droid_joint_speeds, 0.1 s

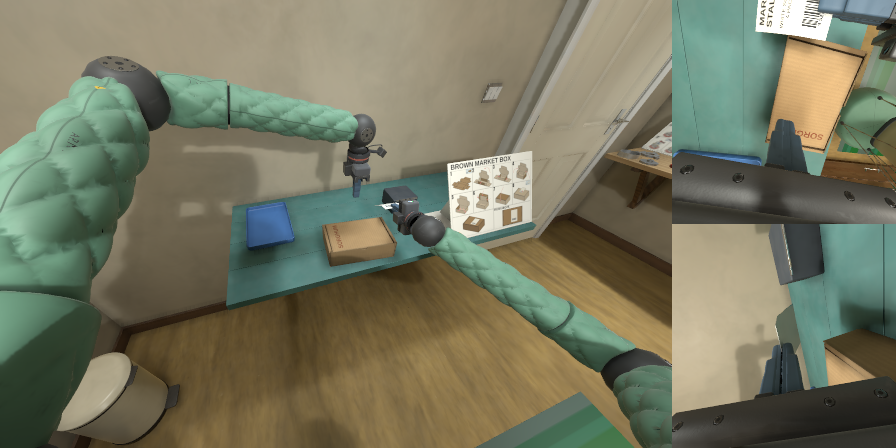R joints 37 44 -48 119 5 -48 143, 834 -152 145, 92 29 -26, -25 -8 -97, 0. L joints 108 22 -112 92 106 -75 -9, 815 -8 208, 1 0 -100, -96 -28 0, 0. Torso joints 625. Base. Head 4 39. Camera 148 11 616, 77 6 -63, 8 -100 0

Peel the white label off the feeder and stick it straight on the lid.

[-0.04, -0.18, -0.13, 0.31, -0.13, -0.57, 0.04, 1.00, -0.01, 0.00, -0.01, 0.00, -0.01, 0.01, 0.00, 1.00, 0.009, 0.000, 0.000, 0.00, 0.00, 0.00]
